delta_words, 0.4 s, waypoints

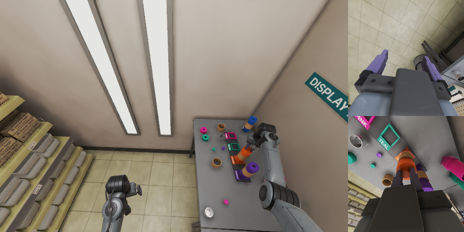R 506 786 416, -1 100 0, 85 1 -53, 24. L -230 790 143, 0 100 0, 97 0 25, 94. Base. Head -15 48. Camera 1799, 0 74 67, 100 0 0

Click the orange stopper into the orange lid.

R left 3 down 7 near 5 tipaway 0 close 9 L left 1 near 2 tipaway 0 B500500500
